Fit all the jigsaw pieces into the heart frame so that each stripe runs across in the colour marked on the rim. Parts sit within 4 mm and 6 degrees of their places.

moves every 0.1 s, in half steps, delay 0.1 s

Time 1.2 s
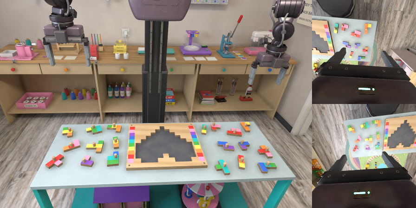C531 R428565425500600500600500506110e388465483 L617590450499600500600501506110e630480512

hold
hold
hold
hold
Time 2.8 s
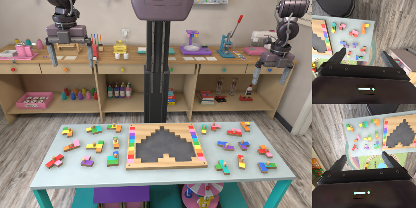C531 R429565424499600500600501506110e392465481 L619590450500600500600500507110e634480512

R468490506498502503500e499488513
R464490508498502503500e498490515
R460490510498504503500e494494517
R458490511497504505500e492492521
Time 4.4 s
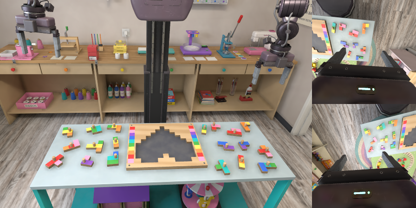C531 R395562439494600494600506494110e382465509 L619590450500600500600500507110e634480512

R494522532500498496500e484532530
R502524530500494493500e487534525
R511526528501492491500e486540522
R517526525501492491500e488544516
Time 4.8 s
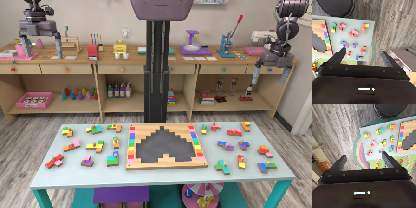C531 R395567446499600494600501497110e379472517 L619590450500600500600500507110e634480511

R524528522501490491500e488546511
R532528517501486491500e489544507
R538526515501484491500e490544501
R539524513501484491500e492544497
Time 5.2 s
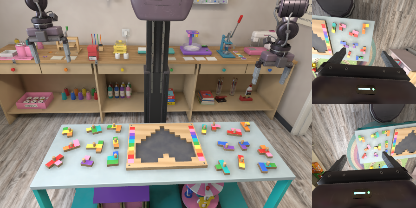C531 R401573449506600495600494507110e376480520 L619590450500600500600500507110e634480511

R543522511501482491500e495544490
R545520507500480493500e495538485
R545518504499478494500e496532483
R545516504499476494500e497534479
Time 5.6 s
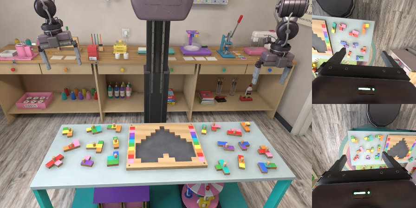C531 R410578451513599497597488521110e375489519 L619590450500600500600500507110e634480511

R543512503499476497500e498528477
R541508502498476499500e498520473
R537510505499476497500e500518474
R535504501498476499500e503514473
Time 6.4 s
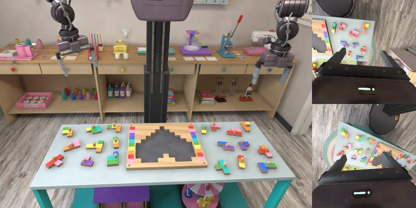C531 R426582451514599501583488555110e375497510 L619590450500600500600500507110e634480512

R513498501497478505500e503504476
R511498502498480506500e503502476
R506498502498482506500
R502496501498482506500
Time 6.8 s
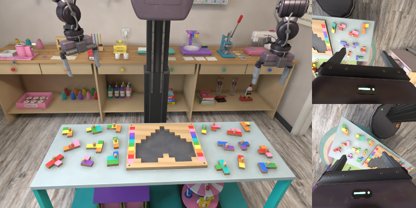C531 R429582451510599501573492568110e376497505 L619590450500600500600500507110e634480511

R499494502498484506500
R499496502498486506500
R496496502498488506500
R494496501498490506500
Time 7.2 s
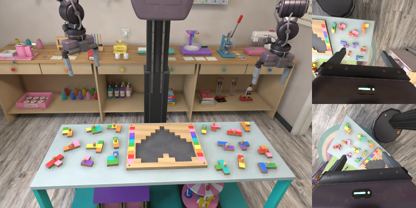C531 R429581451505600501565496576110e376498503 L619590450500600500600500507110e634480511

R494496501498490506500
R496496502500492504500
R496496502499494502500
R496498502499496502500
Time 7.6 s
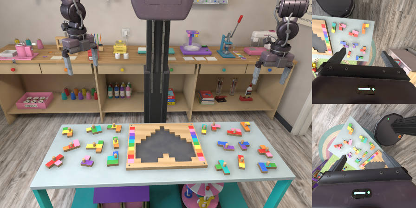C531 R428580450501600501560499580110e377499501 L619590450500600500600500507110e634480511

R496498502499496502500
R499498502499498502500
Re502494489
Re504490490
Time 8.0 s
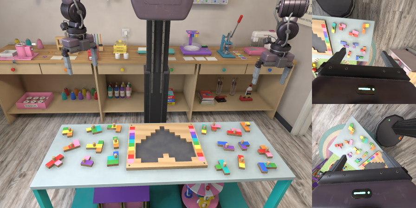C531 R428580450500600500558500581110e377499501 L619590450500600500600500507110e634480511

R499498502500500500500e504448486 Le498498496
hold
hold
hold
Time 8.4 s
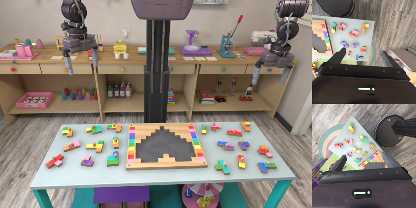C531 R428580450500600500558500582110e377495500 L619590450500600500600500507110e634480511

R495500504 L502498504
L504496505500498500500
L506496506
L509496508500496500500
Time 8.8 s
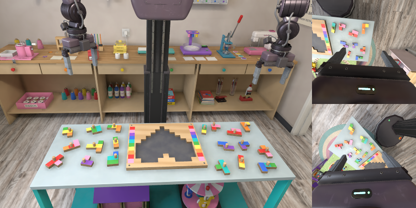C531 R428580450500600500558500581110e377492500 L620590451500600500600500507110e634480512

L511496509498494499500e501500510
L512498510497494501500e500500512
Re502494494 L513496513499494502500e500498512
L513496513499494502500
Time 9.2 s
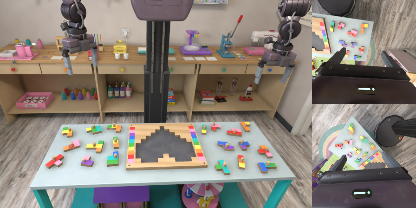C531 R428580450500600500558500581110e377493500 L622589452499600499599501511110e635481515

L513498513499494502500
L512500515501492503500e503506514
L509500515500492504500e502502515
L507502516498492503500e503508518
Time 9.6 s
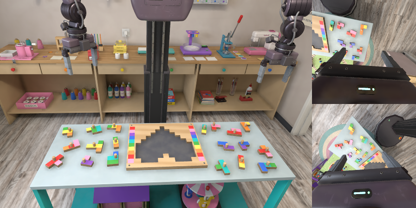C531 R428580450500600500558500581110e377492500 L625589454497600499599503517110e636482519

L502504515497492505500e503514518
L498506515498494506500e504520519
L494508513500494507500e505526518
L489510510499494509500e505530518
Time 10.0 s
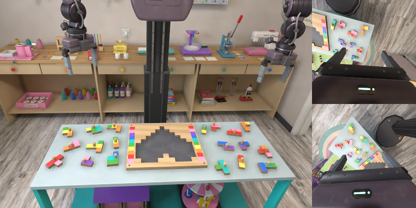C531 R428580450500600500558500581110e377492500 L625591457493600497597507522110e636485523

L483512508499496509500e505530515
L478512505499496509500e504532512
L473514502498498511500e501536506
L469512497498500511500e502538501
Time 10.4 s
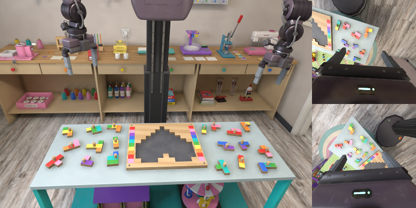C531 R428580450500600500558500581110e377492500 L622594457486599496596515525110e637490526

L464512494498502511500e503538495
L459512491498504511500
L455510488499504509500
L455508486499506509500e500536481
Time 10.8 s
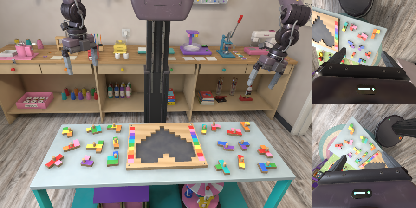C531 R428580450500600500558500581110e377492500 L614597455478597495595523523110e637497526

L452506482499508509500e499528476
L452502479497510508500e498524470
L454500478498512506500e497520467
L456496479500514504500e496516462
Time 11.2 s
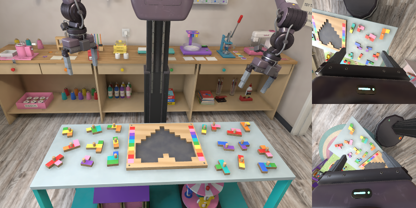C531 R428580450500600500558500581110e377492500 L603598451472596497594528517110e637503521

L458492476498514503500e495512459
L462492478499514502500e494508461
L468490480498514499500e494500461
L473488478498514496500e493496462
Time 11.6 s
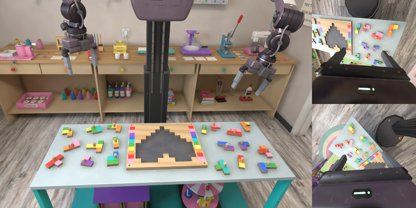C531 R427580450500600500558500581110e377492500 L595597445470595499595530506110e636505514

L478486479498514496500e492494460
L484484480499514494500e492488457
L491482480498514492500e491484461
L495480482498514492500e491480461
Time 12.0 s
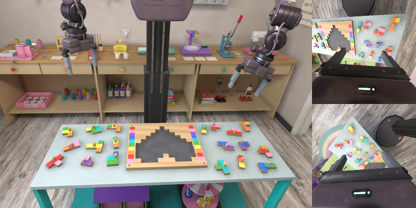C531 R427580450500600500558500581110e377492500 L591594440474596501596526495110e634503506

L499480483498512492500e491478469
L505478484497510489500e492478471
Re503498495 L509478486497510489500e489474472
L511478486497508489500e490470475
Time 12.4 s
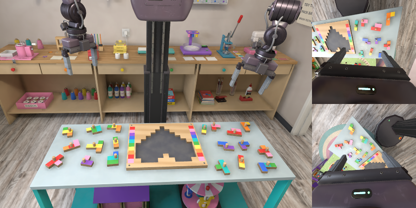C531 R427580450500600500558500581110e377492500 L591590436481598502597519486110e633498500

Re504490493 L516478486497506489500e490472475
L519480488500506488500e491472477
L521480489500506488500e489474479
L518478490497506489500e491476485
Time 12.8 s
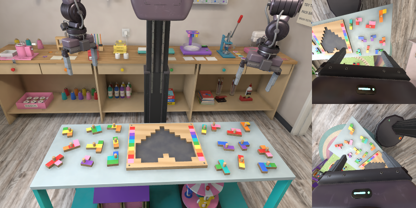C531 R427580450500600500558500581110e377492500 L595586433489599502598511481110e631492496

L519480493498504492500e491476487
L518482495498502492500e491480487
L515482495498502492500e494480491
L513486499499502494500e492482490
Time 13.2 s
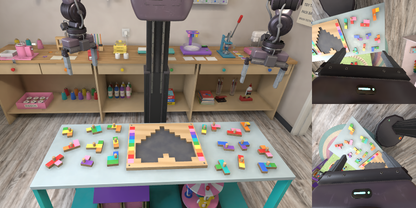C531 R427580450500600500558500581110e377492500 L599581431496600500598504478110e630487494

L511488497500502496500
L508492498500500496500
L504494500499500497500
R501498503
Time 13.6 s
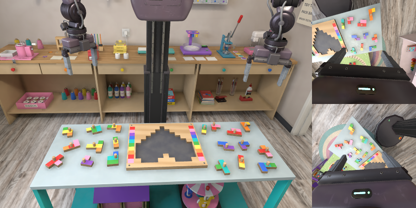C531 R427580450500600500558500581110e377492500 L601579430500600501597500477110e629484493

hold
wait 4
L500498504
hold
hold
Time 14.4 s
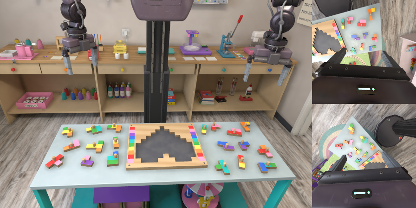C531 R428580450500600500558500581110e377492500 L601579430500600500597500477110e629484493

L501498503
R499502502 L501500503
R499510502e502508494 L501508503e498508496
R501520503e502520494 L501520503e498520496
R501528503e502530494 L499530502e498530496
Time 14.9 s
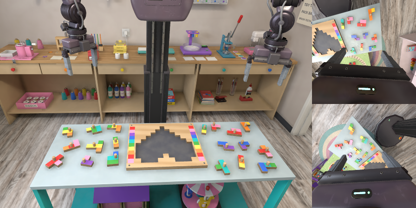C531 R427581450500600500558500581110e377493500 L601580430500600500597500477110e629485494

R499536502e502536494 L499536502e498538496
R499546502e502542494 L499546502e499544494
R501550503e503538492 L501550503e497544493
R500548504e503538492 L501548503e497542493
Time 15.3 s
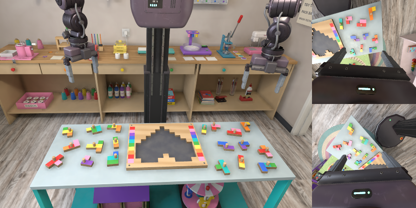C531 R428589450500600500558500581110e377501500 L601589430500600500597500477110e629493493

R499540502e502538494 L501542503e498540496
R500540504e500540496 L501538503e498540496
R501540503e502540494 L501538503e498542496
R501542503e502540494 L501542503e498542496
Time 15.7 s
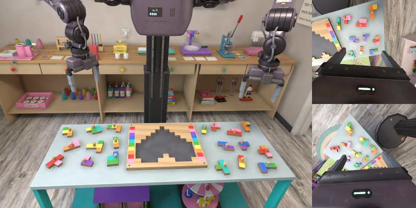C531 R428600450500600500558500581110e377510500 L601599430500600500597500477110e629502493

R499540502e502540494 L499542502e498544496
R499542502e502542494 L499542502e498544496
R499542502e502542494 L501542503e498544496
R499542502e502542494 L501542503e498542496
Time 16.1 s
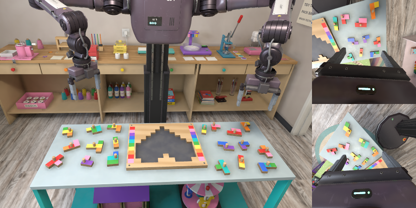C531 R428609450500600500558500581110e377520500 L601608430500600500597500477110e629512493

R501540503e502542494 L501540503e498542496
R501540503e502540494 L499540502e498542496
R501542503e502542494 L499542502e498544496
R499544502e500542496 L499542502e498544496
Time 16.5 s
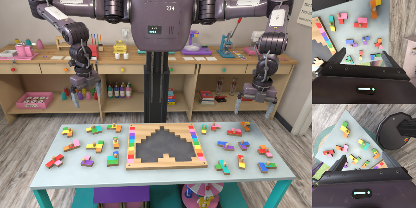C531 R428619450500600500558500581110e377529500 L601618430500600500597500477110e629521493

R498544503e500542496 L501544503e498544496
R499542502e502542494 L501542503e498542496
R501540503e502542494 L501540503e499542497
R501536503e502536494 L499536502e498538496
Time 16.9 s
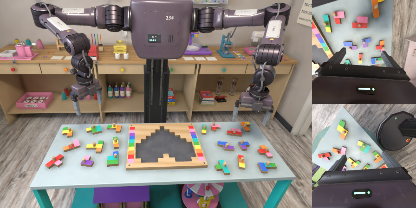C531 R427629450500600500558500581110e377539500 L601628430500600500597500477110e629531493

R499530502e500536496 L499532502e498536499
R499524502e501534498 L499524502e498534499
R501514503e500520496 L501512503e498520499
R501504503
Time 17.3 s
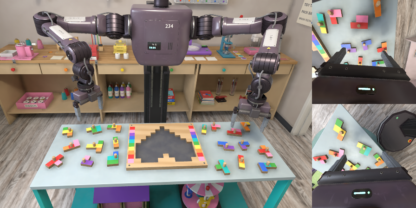C531 R427636450500600500558500581110e377548500 L601635430500600500597500477110e629540493

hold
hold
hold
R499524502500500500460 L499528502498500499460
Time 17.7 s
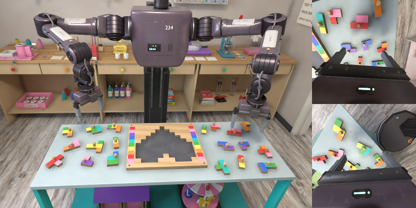C531 R428636451500600500558500581110e377549500 L601635430500600500597500477110e629540494

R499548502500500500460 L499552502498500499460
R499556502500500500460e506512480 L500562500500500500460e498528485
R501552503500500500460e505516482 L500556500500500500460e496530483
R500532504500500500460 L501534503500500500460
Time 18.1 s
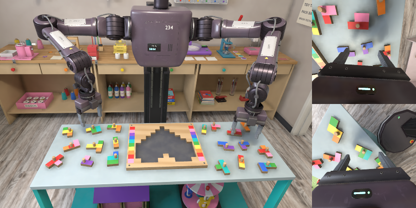C531 R427646451500600501558499581082e377550498 L601646430500600500597500477081e629544491

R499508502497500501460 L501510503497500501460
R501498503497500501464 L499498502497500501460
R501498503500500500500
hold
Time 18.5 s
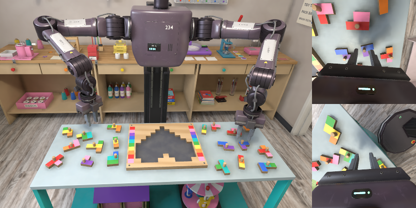C531 R428649451500600500558500581025e378551497 L601649430500600499597500477028e629546491

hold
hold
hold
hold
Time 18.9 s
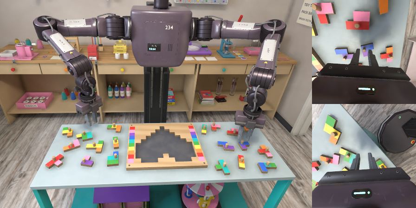C531 R427649451500600500558500581024e378551497 L601649430500600499597500477024e629546491

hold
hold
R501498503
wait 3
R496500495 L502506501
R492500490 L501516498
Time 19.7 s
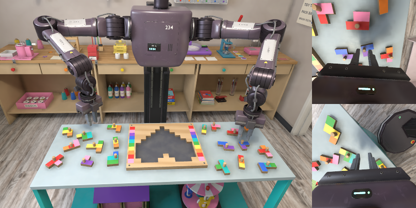C531 R427648451500600500558500581024e378551497 L601649430500600499597500477024e629546491

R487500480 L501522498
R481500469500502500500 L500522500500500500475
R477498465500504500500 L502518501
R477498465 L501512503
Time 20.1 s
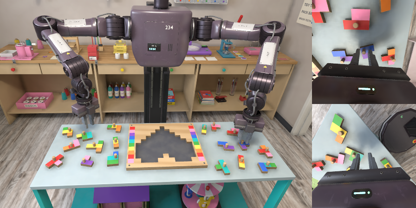C531 R424649445500600500559500581024e378551495 L601654430500600500597500477024e628548489

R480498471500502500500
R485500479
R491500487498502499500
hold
